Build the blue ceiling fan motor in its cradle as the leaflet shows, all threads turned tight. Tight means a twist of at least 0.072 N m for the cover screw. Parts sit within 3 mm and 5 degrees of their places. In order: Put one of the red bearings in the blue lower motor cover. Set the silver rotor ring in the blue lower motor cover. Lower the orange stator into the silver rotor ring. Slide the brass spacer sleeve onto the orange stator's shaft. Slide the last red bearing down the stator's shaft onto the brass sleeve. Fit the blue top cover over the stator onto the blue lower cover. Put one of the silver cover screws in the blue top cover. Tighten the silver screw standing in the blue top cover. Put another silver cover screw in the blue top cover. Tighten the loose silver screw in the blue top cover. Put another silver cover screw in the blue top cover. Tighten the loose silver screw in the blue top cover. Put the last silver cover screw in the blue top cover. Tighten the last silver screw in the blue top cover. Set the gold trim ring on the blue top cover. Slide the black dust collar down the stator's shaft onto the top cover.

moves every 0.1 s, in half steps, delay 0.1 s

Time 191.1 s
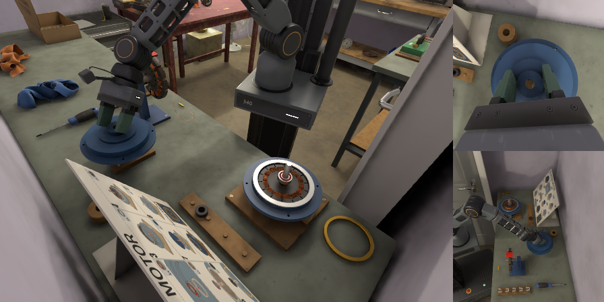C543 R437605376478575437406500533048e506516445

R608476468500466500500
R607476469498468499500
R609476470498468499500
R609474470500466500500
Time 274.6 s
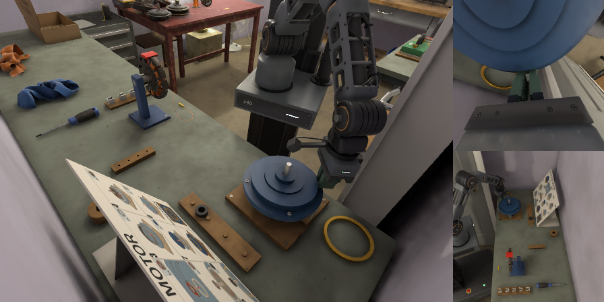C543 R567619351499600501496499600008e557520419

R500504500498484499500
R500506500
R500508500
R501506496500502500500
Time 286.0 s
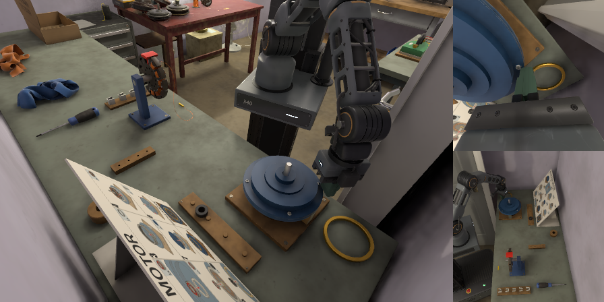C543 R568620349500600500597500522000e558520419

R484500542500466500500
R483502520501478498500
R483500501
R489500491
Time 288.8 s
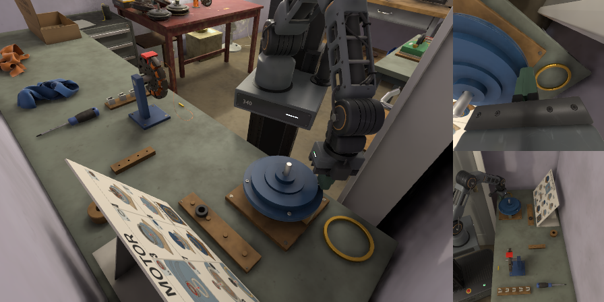C543 R565619350500600500600500500000e556519419

R500508500
R500508500
hold
R500504500
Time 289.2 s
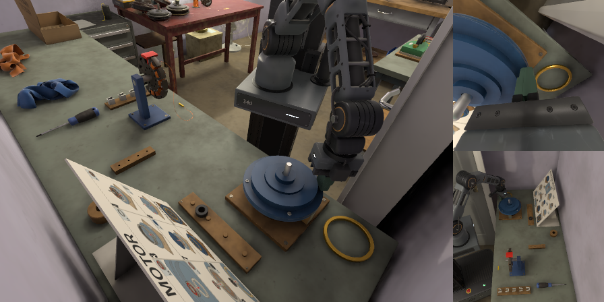C543 R566620350499600500600501501000e557520418

hold
R500504500
R499504502
R500498500
R500492500
R503490500
R504490498500502500528
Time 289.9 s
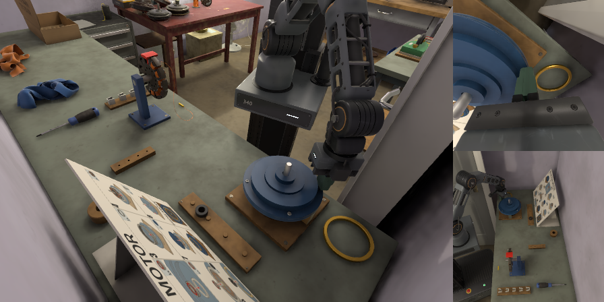C543 R566619350500600500600500501000e557519419

R502478491500508500500
R497464482501516498500
R493470462504534498500
R489486443506550500500
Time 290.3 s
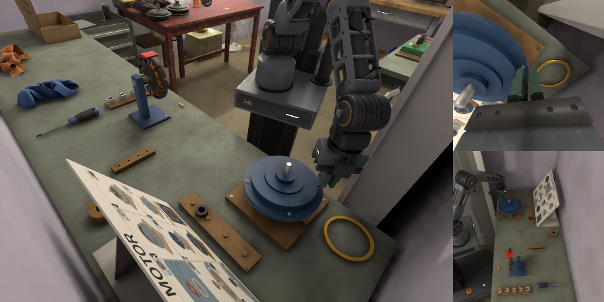C543 R566613347500600501600500492017e556520418

R492498437507558498500
R496498441508558497500
R503502452511558494500
R510508458514558491500
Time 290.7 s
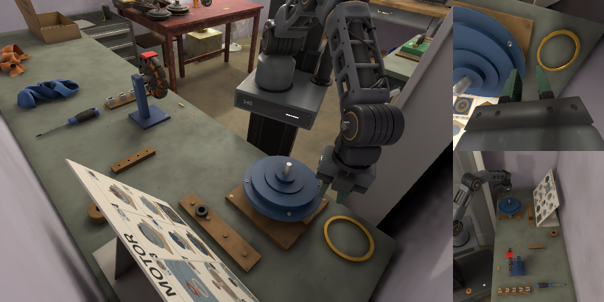C543 R564612334504600507587500451028e555532408

R515510465515556486500
R519512469515554483500
R522514472513554482500
R522514472513556482500
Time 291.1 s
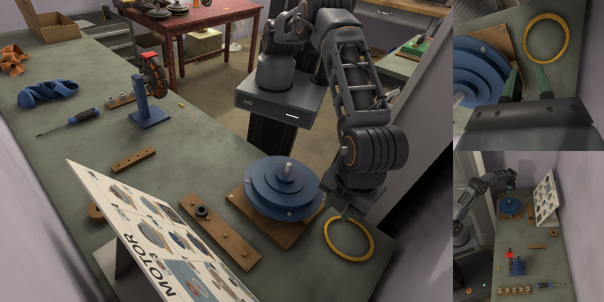C543 R569615326521597514555500417028e553545401

R522512472510556480500
R524512470507554477500
R522512469504554477500
R521514468503554479500
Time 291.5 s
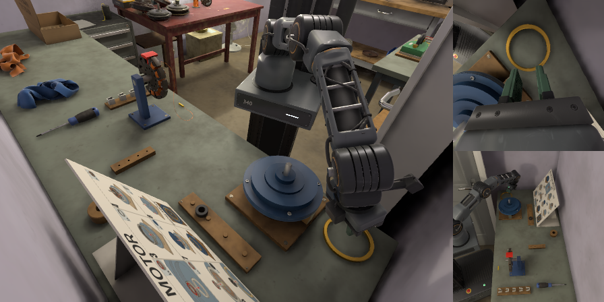C543 R574617320540591507517500402028e551552399

R522518469501556477500
R522522469498554475500
R519536472494550476500
R514550478494542479500
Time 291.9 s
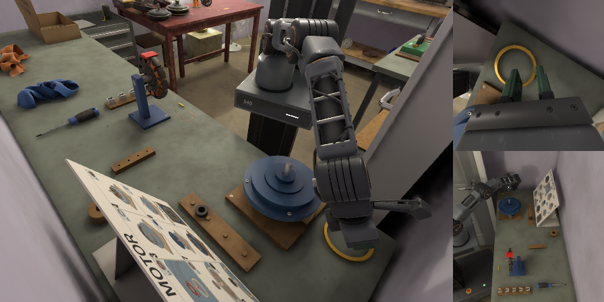C543 R578623313555583488478500403028e550552399

R509554489495528485500
R504546495497514492500
R501526498
hold
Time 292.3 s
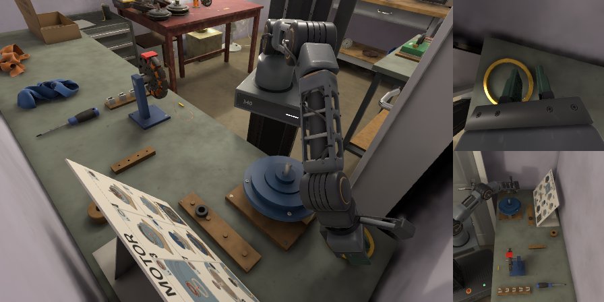C543 R579632312559578478465501406028e549554398

hold
hold
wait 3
R500512503498500499500
R499522504
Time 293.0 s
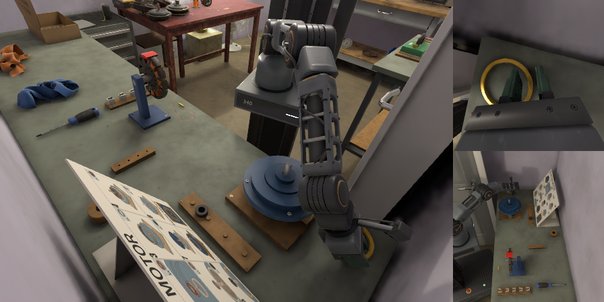C543 R580632312559578478465500406028e549554398

R499518502
R500506500500502500500
hold
hold
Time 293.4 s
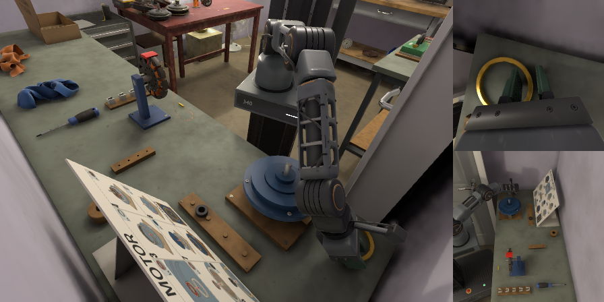C543 R579635312559578477464500407028e549555398

hold
R499500502500500500472
hold
R498500499
hold
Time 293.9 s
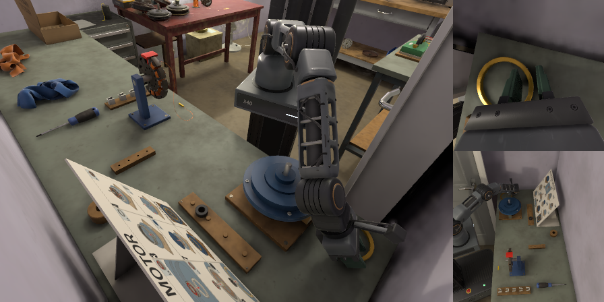C543 R579635312559578477464500407024e549555398

hold
hold
hold
hold
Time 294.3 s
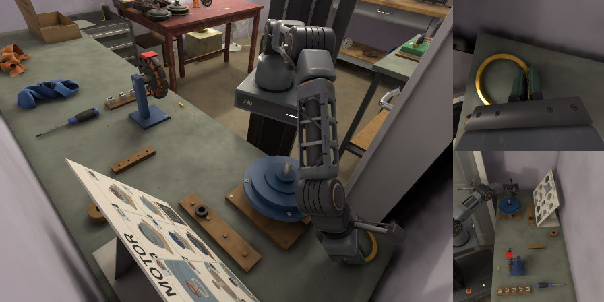C543 R579635312559578477464500407006e549555398

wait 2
R499474502
R497444503
R492414506500504500500
R482400511500506500500
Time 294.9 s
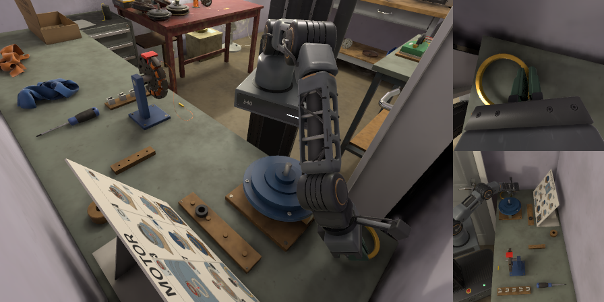C543 R579628313559578477464500407006e549548400

R470394519500512500500
R456402528500518500500
R440416538500524500500
R425432546500530500500
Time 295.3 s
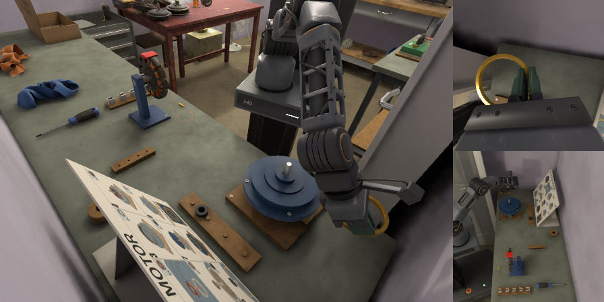C543 R571606317556577470453499412006e546528411

R415452551501534498500
R410464554501536498500
R407474557502536501500
R407478557502538501500
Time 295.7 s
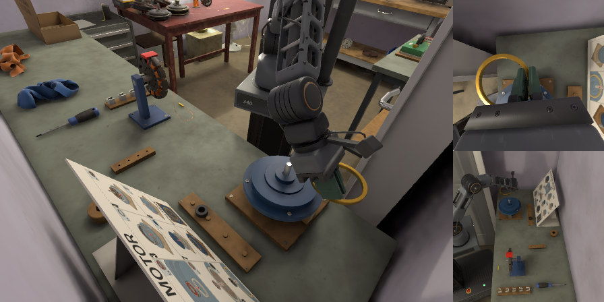C543 R553596328547577457433500426006e540514425

R409486555500538500500
R414502549500534500500
R440536535502524501500
R469564518503514500500
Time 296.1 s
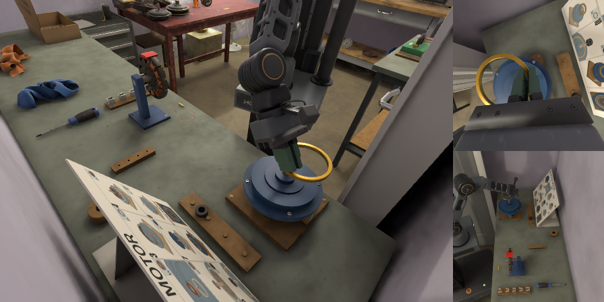C543 R534594340534577446416500446006e537509434

R488570505
R496554502500502500500
R499530502
hold
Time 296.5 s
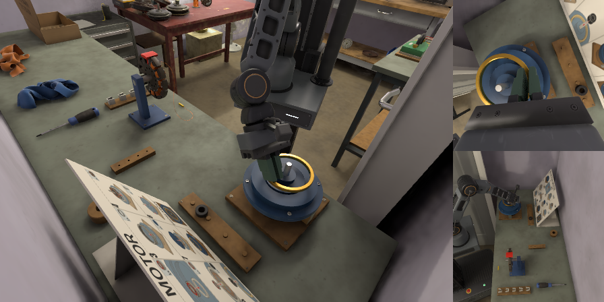C543 R532608341532578446414500450006e535512429

hold
hold
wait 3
R497508503
R496516507
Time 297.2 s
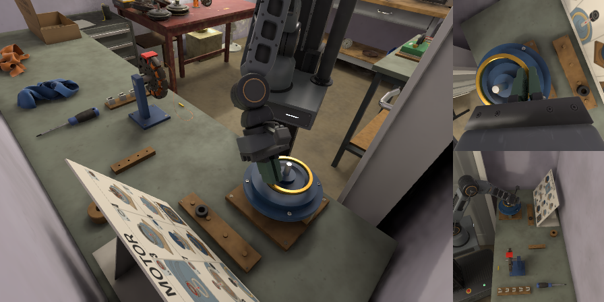C543 R531608341532578446414500449006e535512428

R498518506500498500500
R497518503
R500512500
R500504500
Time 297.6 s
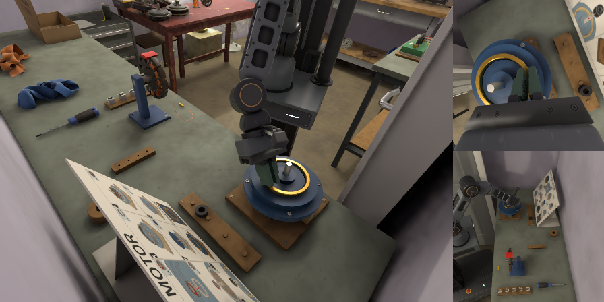C543 R531611342533577446414500449006e534514427

hold
hold
R500500500
R500500500500500500513
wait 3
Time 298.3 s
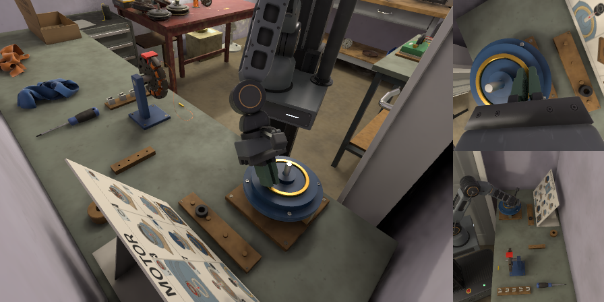C543 R531611342532577446414500449006e534514427

hold
hold
hold
hold
R494476500
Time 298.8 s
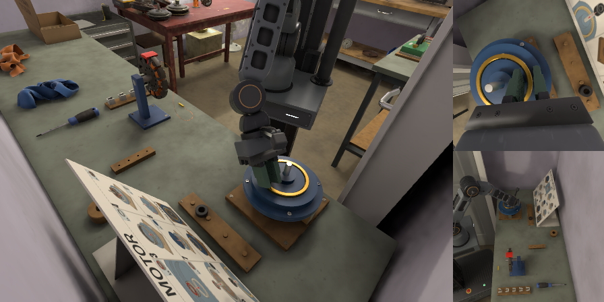C543 R531611342532578446414500449019e534514427

R481458497498502499525
R448468489496510499500
R417494483494516498500
R400518481493518496500
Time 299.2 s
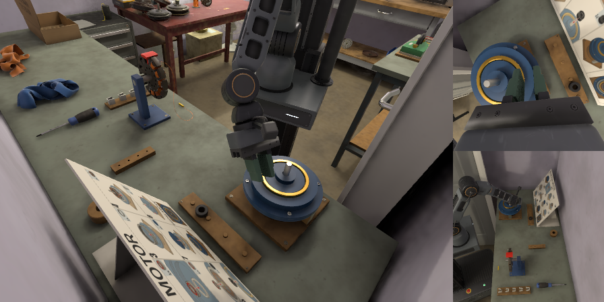C543 R518606340529575441410500456023e531513429

R400530481493518496500
R404542482494518498500
R413554484494516498500
R431564487494512498500
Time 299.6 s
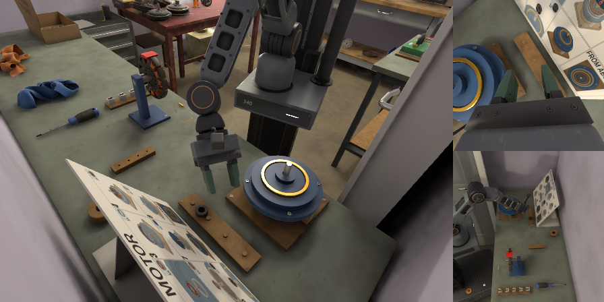C543 R500615336524572435406500466044e520522424

R450568490496510499500
R473562495
R490550499
R498526499
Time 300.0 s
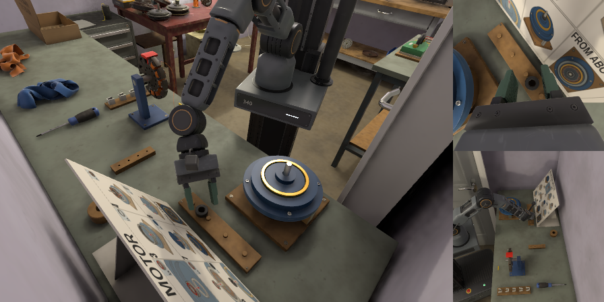C543 R493628335522571433405500470044e514531419

R500508500
hold
hold
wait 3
R500510500499502502500
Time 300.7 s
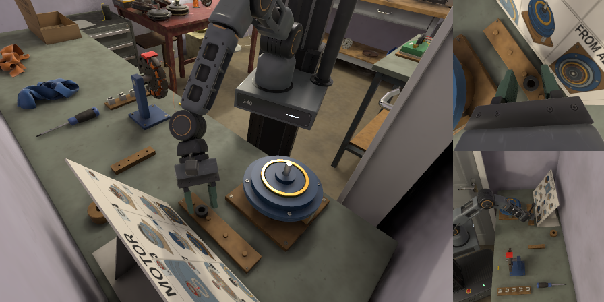C543 R493629335521571433405500470044e514532419

R499518502
R500522503
R500518500
R500510500
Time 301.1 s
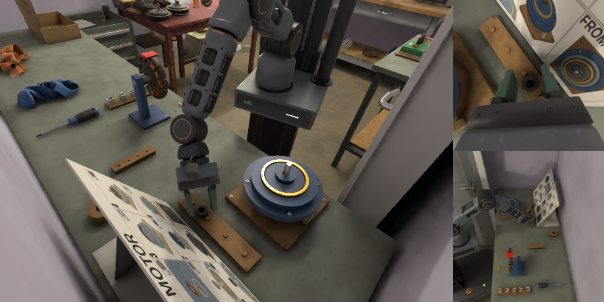C543 R493633335520571432404499471044e513534417

hold
hold
R500500500500500500460
R500500500500500500460
R500500500500500500460
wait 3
